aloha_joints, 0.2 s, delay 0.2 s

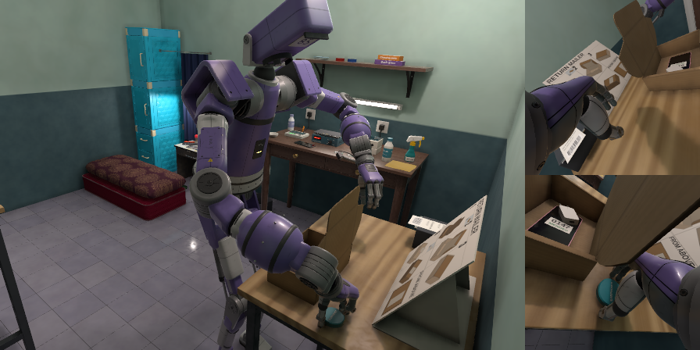R joints 62 42 -54 61 98 -63 -77, 508 -242 815, -1 0 -100, 24 97 0, 68, tips 15 5 125, 24 88 126, 6 88 125, -10 40 66. L joints 50 76 -64 127 38 -24 28, 395 178 930, 20 -17 -96, -73 64 -26, 44, tips 15 -17 125, 24 -76 125, 6 -76 125, -10 -40 66. Torso joints 492. Base. Camera 750 -846 1429, -58 72 -38, 76 64 5
[0.865, 1.328, -1.117, 2.224, 0.659, -0.414, 0.488, 0.46, 0.015, -0.017, 0.125, 0.024, -0.076, 0.125, 0.006, -0.076, 0.125, -0.010, -0.040, 0.066, 1.074, 0.725, -0.950, 1.062, 1.706, -1.101, -1.347, 0.71, 0.015, 0.005, 0.125, 0.024, 0.088, 0.126, 0.006, 0.088, 0.125, -0.010, 0.040, 0.066, 0.492, 0.000, 0.000, 0.000]

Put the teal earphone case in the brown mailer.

[0.865, 1.328, -1.117, 2.223, 0.659, -0.414, 0.488, 0.46, 0.015, -0.017, 0.125, 0.024, -0.076, 0.125, 0.006, -0.077, 0.125, -0.010, -0.041, 0.066, 1.073, 0.725, -0.951, 1.063, 1.704, -1.100, -1.346, 0.48, 0.015, 0.017, 0.125, 0.024, 0.079, 0.126, 0.006, 0.078, 0.125, -0.010, 0.040, 0.066, 0.492, 0.000, 0.000, 0.000]
